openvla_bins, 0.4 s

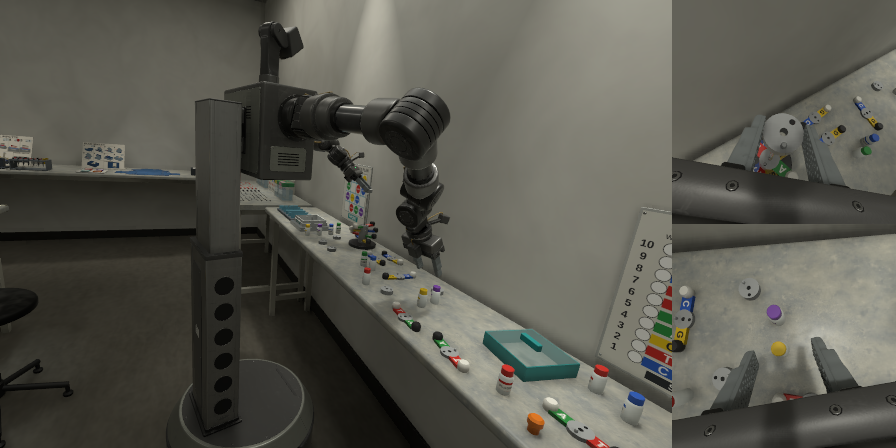R 273 130 979, 33 80 50, 58 25 -77, 58. L 145 -165 1537, 67 74 -8, -33 20 -92, 40. Base. Camera 467, 9 -97 -24

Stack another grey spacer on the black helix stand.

128 128 128 128 128 128 135 128 135 129 128 128 128 82 128 128 128
